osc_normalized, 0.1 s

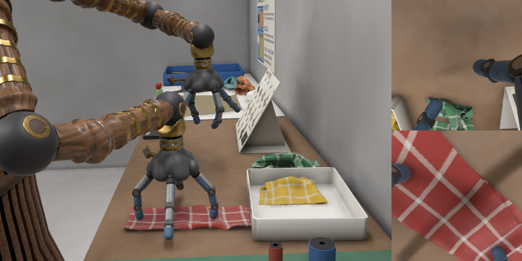R 465 -151 17, 0 0 -100, 100 -1 0, 172, tips 0 -94 178, 146 0 157, 0 98 178, -146 0 157. L 539 247 164, 1 0 -100, -65 76 -1, 70, tips 0 45 179, 146 0 158, 0 -45 179, -146 0 157. Base. Camera 589 -1220 522, -6 97 -26, 100 5 -4

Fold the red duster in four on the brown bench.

[0.000, 0.000, 0.000, 0.000, 0.000, 0.000, -0.32, 0.000, 0.050, -0.001, -0.020, 0.000, 0.017, 0.000, -0.079, -0.002, 0.020, 0.000, 0.017, 0.000, 0.000, 0.000, 0.000, 0.000, 0.000, 0.28, 0.000, 0.000, 0.000, 0.000, 0.000, 0.000, 0.000, 0.000, 0.000, 0.000, 0.000, 0.000, 0.000, 0.000, 0.000]
